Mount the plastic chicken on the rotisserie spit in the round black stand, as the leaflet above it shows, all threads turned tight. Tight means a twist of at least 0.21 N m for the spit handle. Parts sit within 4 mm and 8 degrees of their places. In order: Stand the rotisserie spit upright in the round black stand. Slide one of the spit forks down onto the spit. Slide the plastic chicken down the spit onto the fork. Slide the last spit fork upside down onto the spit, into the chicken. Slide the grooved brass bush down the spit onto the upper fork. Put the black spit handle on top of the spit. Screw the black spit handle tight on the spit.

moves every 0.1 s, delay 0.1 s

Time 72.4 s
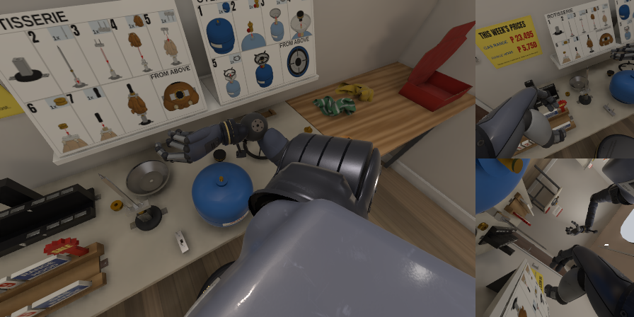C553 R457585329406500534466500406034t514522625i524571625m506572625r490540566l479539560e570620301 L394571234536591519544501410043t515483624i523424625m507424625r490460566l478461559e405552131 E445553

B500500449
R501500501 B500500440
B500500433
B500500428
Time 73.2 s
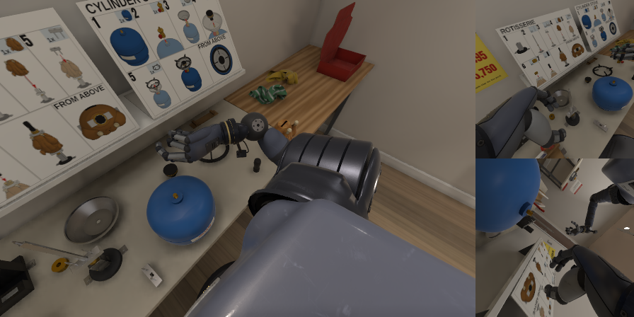C553 R457585329406500534466500406034t514522625i524571625m506572625r490540566l479539560e572620300 L394571234536591519544501410043t515483624i523424625m507424625r490460566l478461559e403553133 E445553

B500500428
B500500434
B500500441
B500500451
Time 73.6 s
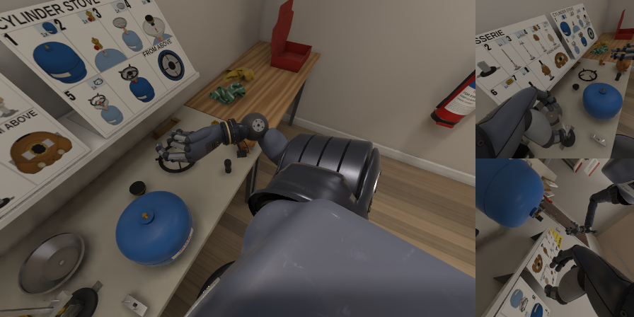C553 R457585329406500534466500406034t514522625i524571625m506572625r490540566l479539560e571620300 L394571234536591519544501410043t515483624i523424625m507424625r490460566l478461559e404553132 E445553

B500500461
R499500499 L500500498 B500500472
B500500484
hold
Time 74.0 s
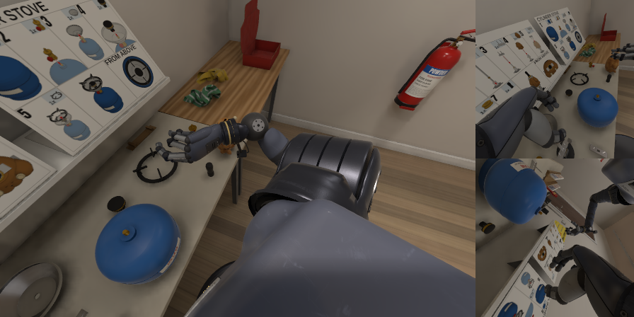C553 R457586329406500534466500406034t514522625i524571625m506572625r490540566l479539560e570620301 L394571234536591519544501410043t515483624i523424625m507424625r490460566l478461559e406552130 E445553

L500500499
R499500500
hold
R500500500
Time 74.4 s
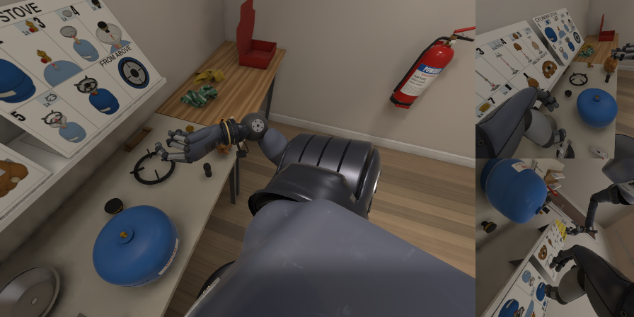C553 R457585329406500534466500406034t514522625i524571625m506572625r490540566l479539560e569620302 L394571234536591519544501410043t515483624i523424625m507424625r490460566l478461559e406552129 E445553

hold
hold
Rt500499500i500502500
Rt500488502i500515500m500507501r500500503
Rt499469499i499533496m500526499r499506523l501499509
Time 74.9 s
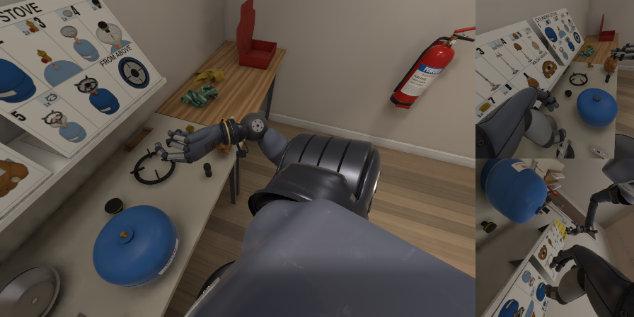C553 R457585329406500534466500406040t514520625i524575626m506573625r490540567l479539560e569620302 L394571234536591519544501410043t515483624i523424625m507424625r490460566l478461559e406552129 E445553

Rt499454489i498548486m499544491r495536546l497514536
Rt499457483i497542482m498547484r493577539l493553543
Rt500470482i498526485m498531486r496579517l489581517
Rt501486489i499511492m499516491r501556493l493569492
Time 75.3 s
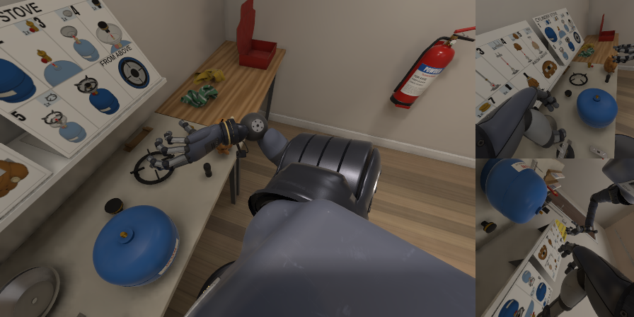C553 R457586329406500534466500406096t514469612i521626609m504624613r484607615l472586606e569620302 L394571234536591519544501410043t515483624i523424625m507424625r490460566l478461559e406552129 E445553

Rt502494495m500507496r504523490l497538478
Rt501498498r503509494l501511490
R502501503497501500500t501500500i500500501m500501499r501503498l500504495
R506504509491502498500t500501500
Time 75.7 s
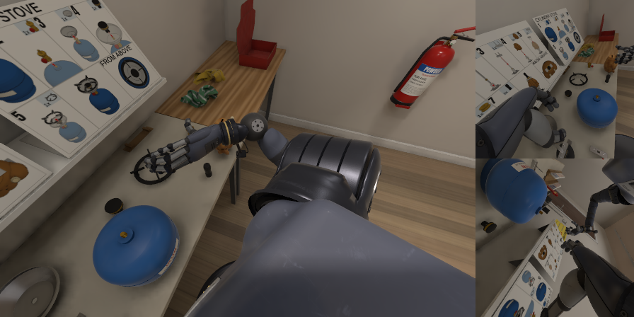C553 R457586329406501535465498406096t515464607i521630607m504630609r487630605l470623586e569620301 L394571234536591519544501410043t515483624i523424625m507424625r490460566l478461559e406552129 E445553

R509507515486504497500m500498501r500499501l500501498
R510509518483505497500t500501501i500499501m500499501r500499501
R511509519481505497500i500499501m500499500r500499501l500501499
R511509519481505496500t500504503i500497502m500499500
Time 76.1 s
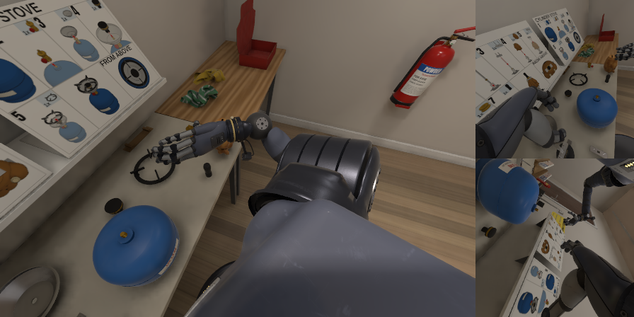C553 R462590336409514539459477412096t515465608i521629608m504629609r487629606l470622587e572620299 L394571234536591519544501410043t515483624i523424625m507424625r490460566l478461559e406552129 E445553

R511509520482505496500t500501500i500499501r500499501l500501499
R511510520482505496500t500504503i500497502m500498501r500499501
R511509520482505496500t500499500i500499500m500501500r500498502l500499501
R511509519482505497500t500503502i500497501m499500500
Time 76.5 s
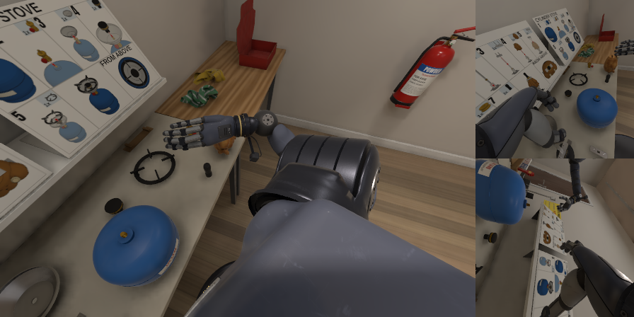C553 R467594345413530539451457424096t515468610i521626610m504628610r487628607l470623586e574618299 L394571234536591519544501410043t515483624i523424625m507424625r490460566l478461559e406552129 E445553

R511509519482505497500t500499501i500501500m500500501l500499501e509493503
R511509520482505496500t500502501i500499501m500499500r500499501
R511509520482505496500t500499499i500501500m500499501r500499501
R511509520482505496500t500501500i500499500r500499501l501499501
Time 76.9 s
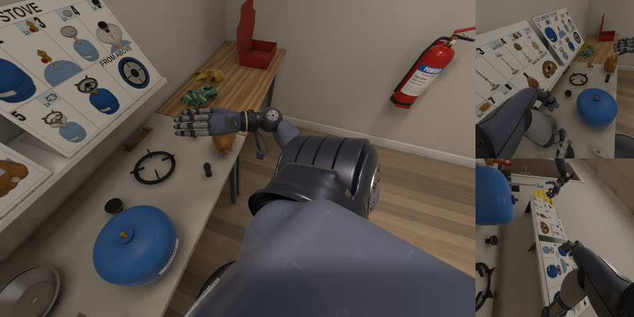C553 R472599353417544535444441442096t515468610i521625611m504627610r487626608l470622587e578615301 L394571234536591519544501410043t515483624i523424625m507424625r490460566l478461559e406552129 E445553

R511509520482505496500t500505503i500498501m500499501r500498501l501499502
R511509520482505497500t500501502i500498502m500497503r500499501
R511510520482505497500t500501500i500500501m500500501r500498501
R511509521482505496500t500496498m500499501r500499501l500499501
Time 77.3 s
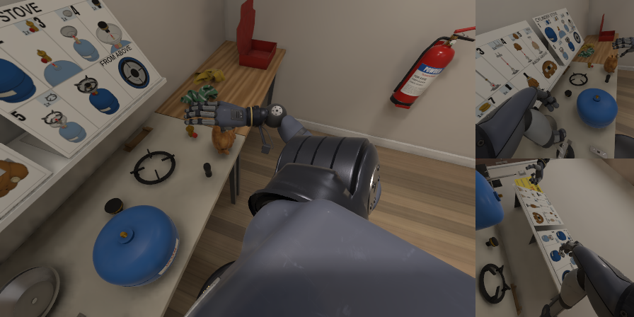C553 R477603361422556527438431464096t515470612i521624612m504626612r488625610l471619590e580612304 L394571234536591519544501410043t515483624i523424625m507424625r490460566l478461559e406552129 E445553

R511509521482505496500t500499500i500499500r500499501e509487512
R511510520482505496500t500503503i500497502m500498501r500499501
R511510520481505496500t500503502m500496503l500500499
R511509521481505497500i500499501m500499501r500499501
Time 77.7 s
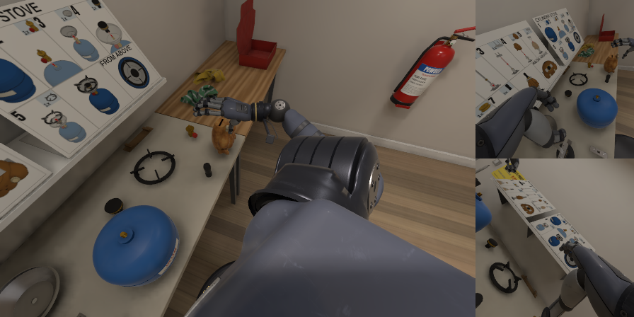C553 R482608370427567515432428489096t516471613i521622613m504624613r488624611l471618591e583607309 L394571234536591519544501410043t515483624i523424625m507424625r490460566l478461559e406552129 E445553

R511510521482505497500t499499499i500500501m500499501r500498501l501500500
R511510521482505496500t499500500l500501499
R511510521482505496500t500504503i500497502m500498501r500498501e505485515
R511510521482505496500t500502501i500498501m500497502r500499501e504484515
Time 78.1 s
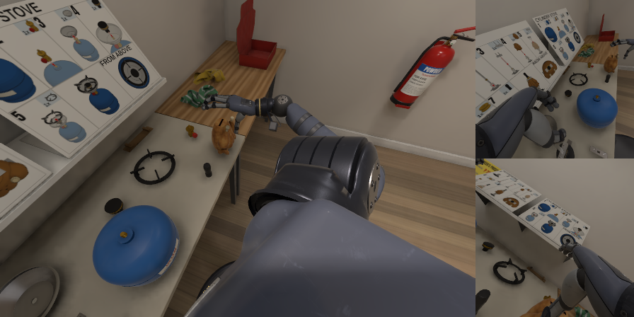C553 R487612378431572500429431514096t515472614i521622614m504623614r488622612l472617593e585602315 L394571234536591519544501410043t515483624i523424625m507424625r490460566l478461559e406552129 E445553

R511511520482505496500i500496502m500499501r500499501l499500500e502486515
R511511520482505496500t500498499i500499501m500500501l499500500e500487515
R511511521482505496500t500502501i500499501r500499501l499500500e499487516
R511510521482505496500t500507504i500497502m500498501l500501499e498487517
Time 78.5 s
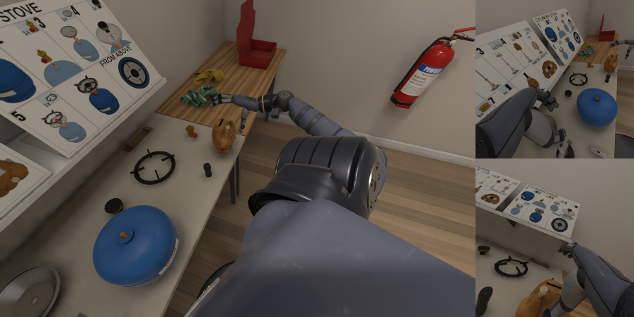C553 R492617387434574485427442537096t515473614i521619616m504622616r488621613l471615594e585596322 L394571234536591519544501410043t515483624i523424625m507424625r490460566l478461559e406552129 E445553

R512511521482505496500t500501500i500499500m500499500e496488517
R512510521482505497500t500505503i500496502m500497501e494488518
R511511521482505496500t500497499i500502499m500499501
R511511521482505496500
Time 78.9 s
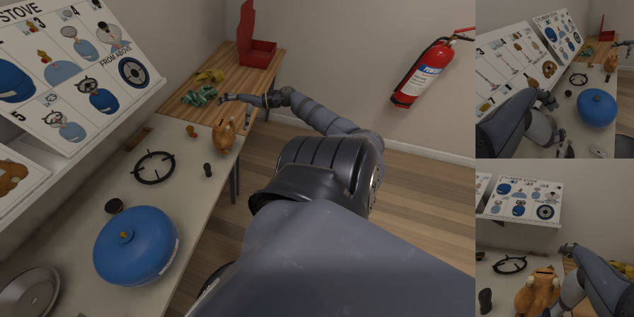C553 R497622395436570469428459556096t515478617i521616617m504619617r488620613l472615594e582591329 L394571234536591519544501410043t515483624i523424625m507424625r490460566l478461559e406552129 E445553

R511511521482505496500
R511512521482504496500
R511512521482504496500
R511512521482505496500
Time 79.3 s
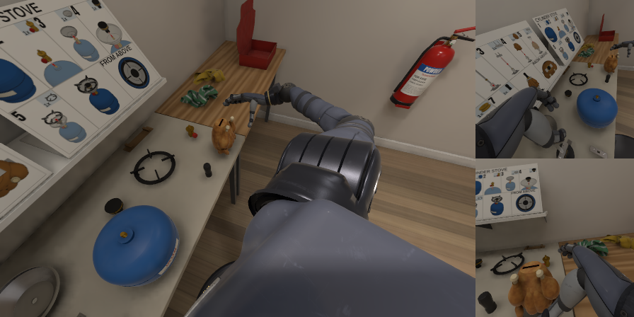C553 R502627404437563455430480569096t515475616i521619616m504620617r488620613l472615594e576587338 L394571234536591519544501410043t515483624i523424625m507424625r490460566l478461559e406552129 E445553

R511511519483505497500
R510509517486504497500
R507507512490503497500
hold
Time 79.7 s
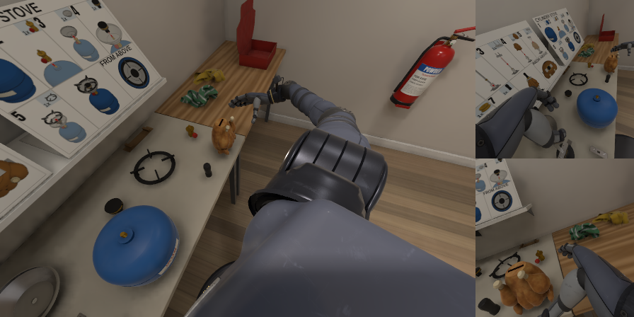C553 R506630410436555446435499576096t515475616i521619616m504619617r488620613l472615594e567587344 L394571234536591519544501410043t515483624i523424625m507424625r490460566l478461559e406552129 E445553

R501501501
R500499500500500500500
hold
hold
R492505494
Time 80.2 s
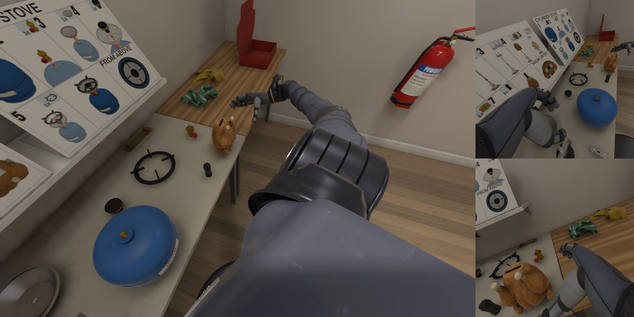C553 R506631411436554445435500576096t515475616i521619616m504619617r488620613l472615594e567587345 L394571234536591519544501410043t515483624i523424625m507424625r490460566l478461559e406552129 E445553

R485509486500501500500
R480512480e513504490
R478512479i500499501m500499501r500499501l500501499
R477512480500501500500
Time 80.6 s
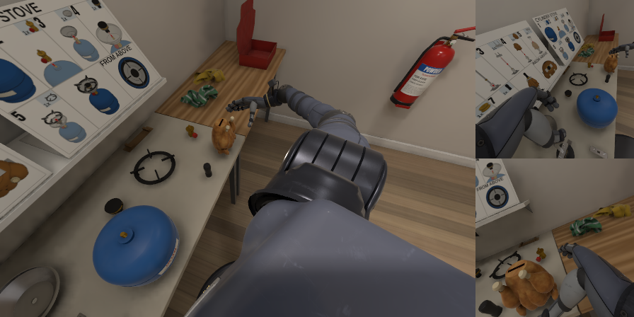C553 R500635405436554446435500576096t515475616i521619616m504619617r488620613l472615594e571589341 L394571234536591519544501410043t515483624i523424625m507424625r490460566l478461559e406552129 E445553

R479512482t500501500m500501500l500500499
R483510485m500499500
R488508489t500502501i500499501r500499501l499500500
R490507491t500504502i500497502m500498501l499501499
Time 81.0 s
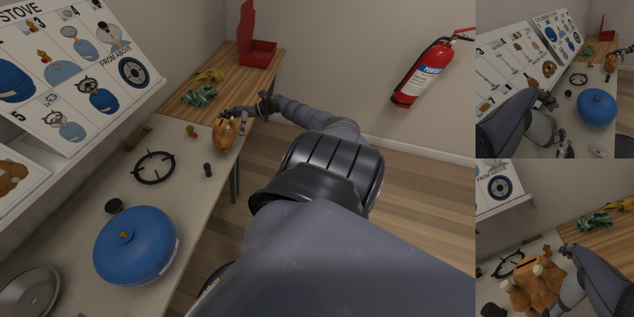C553 R491639398436554446436500577096t515476616i521618617m504619618r488619614l473613596e572592338 L394571234536591519544501410043t515483624i523424625m507424625r490460566l478461559e406552129 E445553

R491507492t500501501i500498501m500498502r500498501l499501499
R490506492t500502501i500497501m500500501
R490507492i500499500m500499501l500501499
R491507492t500502501i500498501m500499500
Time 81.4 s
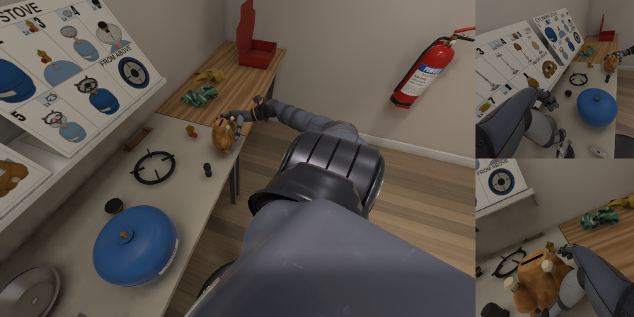C553 R487642394436554446436500577096t515478617i521615619m504617619r488617615l472611597e572594337 L394571234536591519544501410043t515483624i523424625m507424625r490460566l478461559e406552129 E445553

R493505493t500499500i501501500m500499501
R496503496l499503498
hold
hold
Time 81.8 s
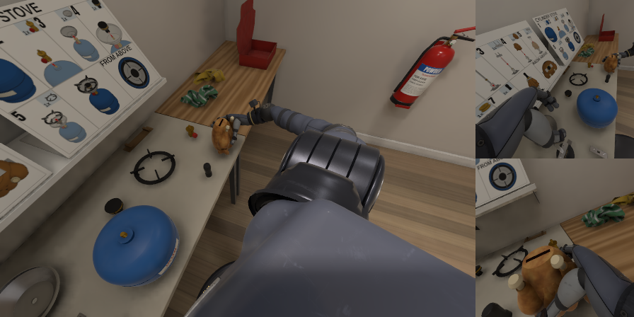C553 R484644392436554446436500577096t515478618i521615619m504616620r488617615l472612597e571595336 L394571234536591519544501410043t515483624i523424625m507424625r490460566l478461559e406552129 E445553

Rt500504502i500495503m500495503r500496503l500496503
Rt500505503i500494504m500494504r500495503
Ri500494503m500494503r500495503
Rt500505503i500493504m500494503r500495503l500494504
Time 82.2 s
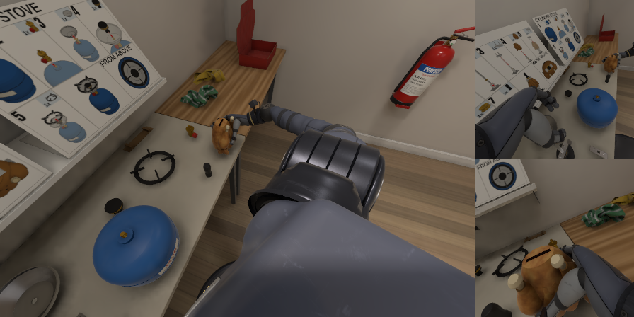C553 R484644392436554446436500577096t515481620i521611622m504612623r488613618l472609599e571595336 L394571234536591519544501410043t515483624i523424625m507424625r490460566l478461559e406552129 E445553

Rt500506503i500493503m500494502r500495503l500494504
Rt501506502i500496502m500494501r500495503
Rt501502501i500499501m500495501r500494501l500497502
Ri500501499m500495500r499494500l500498501
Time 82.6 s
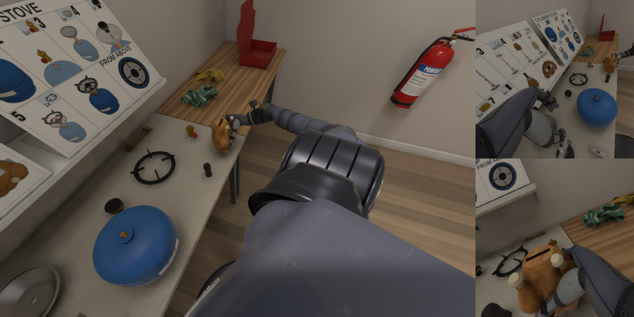C553 R484644392436554446436500577096t515485622i522607624m504604625r488607621l472603603e571595336 L394571234536591519544501410043t515483624i523424625m507424625r490460566l478461559e406552129 E445553

Rm500495500l500497502
Rm500496500r500495500
R500500500m500495500r500494500l500501500
Rm500495500r500494500l500499501
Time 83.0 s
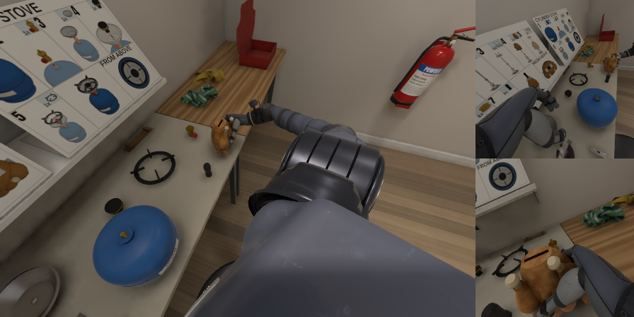C553 R484644392436554446436500577096t516484622i521605624m504599625r487600621l472600605e571595336 L394571234536591519544501410043t515483624i523424625m507424625r490460566l478461559e406552129 E445553

Rm500495500r500494500l501497502
Rm500495500r500494500
Rm500495500r500494500l500496502
Rt499510503i500496501m500499500r500500501
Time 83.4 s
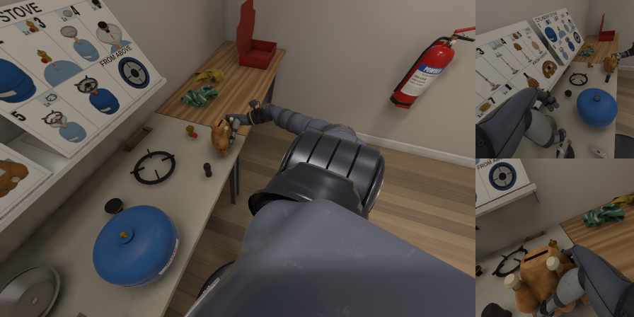C553 R484644392436554446436500577096t516483622i521605625m504594625r487594621l473596606e571595336 L394571234536591519544501410043t515483624i523424625m507424625r490460566l478461559e406552129 E445553

Rt500521505i499492502m500498500r500502500
Rt500531506i499488503m500495500r500501500
Rt500531505i499488503m500493500r500497500
Rt499529505i500488503
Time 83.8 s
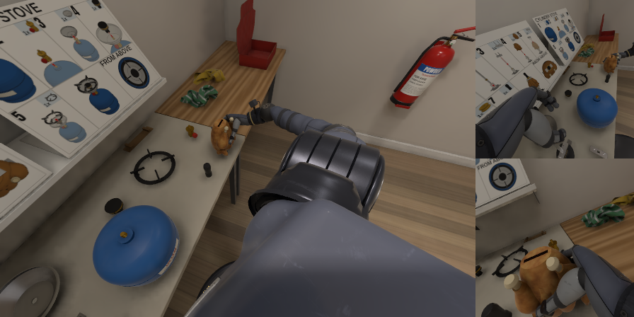C553 R484644392436554446436500577095t516488623i521602626m504594625r487595621l472595607e571595336 L394571234536591519544501410043t515483624i523424625m507424625r490460566l478461559e406552129 E445553

Rm500492500
hold
hold
R500493500e505492502
R500484499
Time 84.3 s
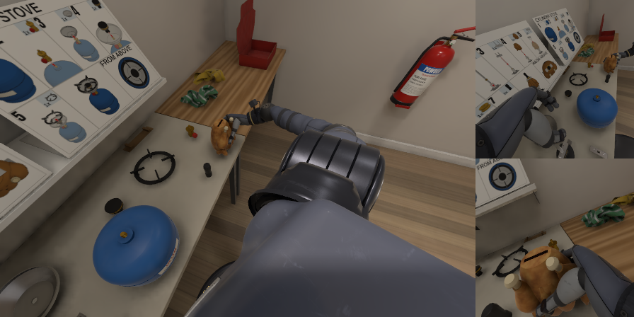C553 R485643392436554446436501577095t515488623i521601626m504594626r487594621l472595607e572594336 L394571234536591519544501410043t515483624i523424625m507424625r490460566l478461559e406552129 E445553

R497476496
R495472491
R491465484
R488459479
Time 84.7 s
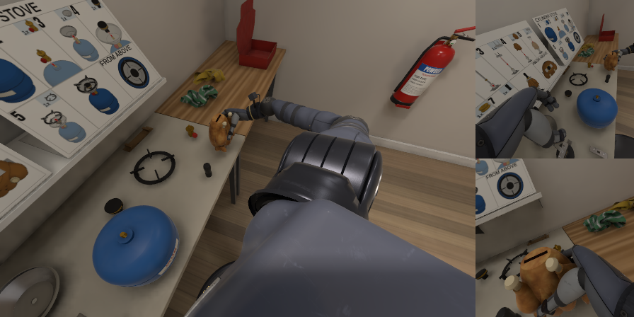C553 R482632388436555446436500577095t514488623i521601626m504594626r487595621l472595607e578586337 L394570234536591519544501410043t515483624i523424625m507424625r490460566l478461559e406552129 E445553

R487458477e517468502
R488462479t502527504i500490502r500496501
R491471484
R495481490
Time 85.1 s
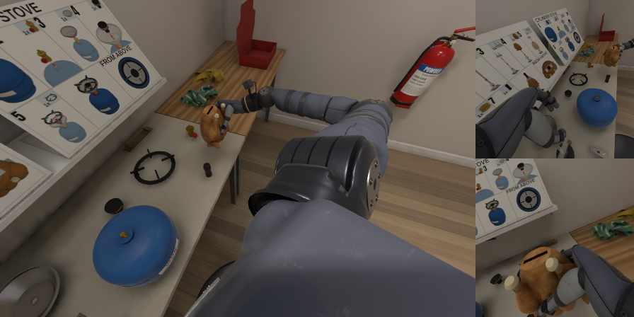C553 R477616380436555447436500577095t514488623i521601626m504593626r487594622l472595607e584575337 L394571234536591519544501410043t515483624i523424625m507424625r490460566l478461559e406552129 E445553

R498490496
Rt503528505
R500499500
hold
hold
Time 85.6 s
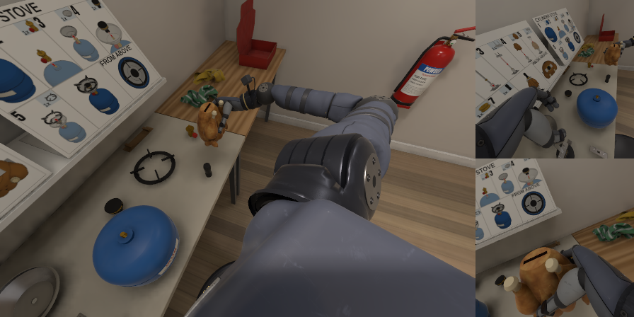C553 R477614378436554446436500577095t515487623i521600626m504593626r487593622l472595607e584574337 L394571234536591519544501410043t515483624i523424625m507424625r490460566l478461559e406552129 E445553

B493500506
B482500517
B469499530
R503496496 L504498495 B458498541
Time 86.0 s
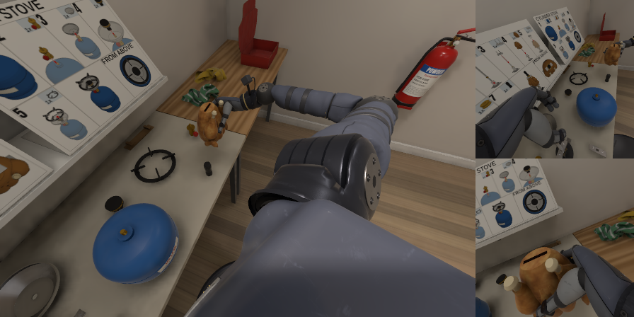C553 R477614378436554446436501577095t515487623i521600626m504593626r487593622l472595607e586574336 L394571234536591518544501410043t515483624i523424625m507424625r490460566l478461559e410552125 E445553

B448498549
R501498498 L502499497 B441497553
L502499499 B437497557
B437497559
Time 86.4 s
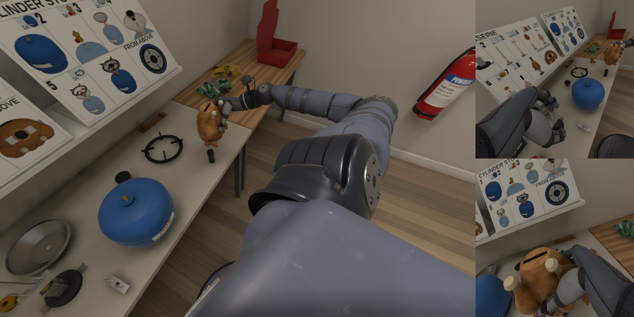C553 R476614378436554446436500577095t515487623i521600626m504593626r487593622l472595607e585574337 L394571234536591519544501410043t515483624i523424625m507424625r490460566l478461559e412552125 E445553

R500499500 B439497557
B443497554
B450498547
R500501501 B459498537
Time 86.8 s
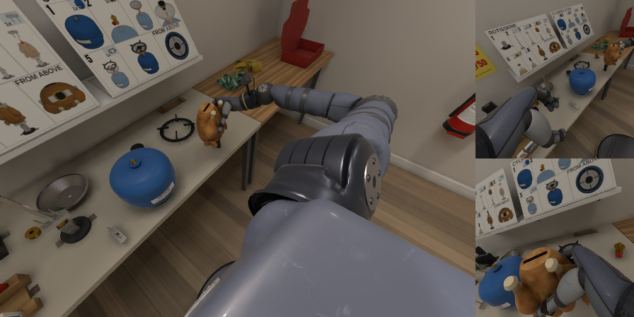C553 R476613379435554446436500577095t515487623i521600626m504593626r487593622l472595607e584574338 L394570234536591519544501410043t515483624i523424625m507424625r490460566l478461559e410552126 E445553

R501501502 B471499526
Rt503528505i499492502 L498501503 B484499514
R499501503 B495499508
B500499517
